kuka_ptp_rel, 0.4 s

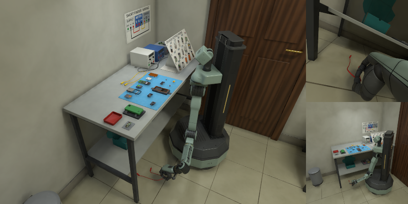R joints -63 17 75 -44 -101 117, 442 359 120, 23 4 -97, 56 -82 10, 0, tips 23 47 129, 26 62 131, 8 54 76, -13 52 67. Torso joints 21. Base. Camera 706 1368 1668, -14 -80 -59, -98 18 -1

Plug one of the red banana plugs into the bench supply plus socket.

PTP_REL {A1 -5.94, A2 -1.11, A3 5.56, A4 -2.68, A5 0.84, A6 -2.22}
